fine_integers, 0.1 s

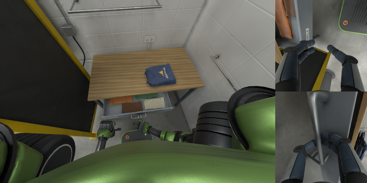R 327 -61 718, 80 0 -60, 60 -1 80, 0, tips 0 -4 144, 12 7 145, -12 8 145. L 228 198 835, 37 0 -93, -93 1 -37, 32, tips 0 25 145, 12 -24 146, -12 -24 146. Base. Head -8 62. Camera 94 -9 1754, 46 -6 -88, -14 -99 0
32733,-6060,71792,16713,16593,8355,0,0,-404,14417,1152,742,14476,-1151,752,14467,22820,19778,83520,-20072,20221,-3792,3227,0,2514,14540,1152,-2430,14641,-1151,-2417,14638,0,0,0,-1383,10827

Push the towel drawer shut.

34057,-6030,71870,16740,16611,8318,0,0,-345,14342,1152,1040,14573,-1151,1047,14558,22832,19782,83519,-20070,20221,-3791,3270,0,2516,14565,1151,-2448,14676,-1151,-2434,14624,-8,1,-1,-1375,10824
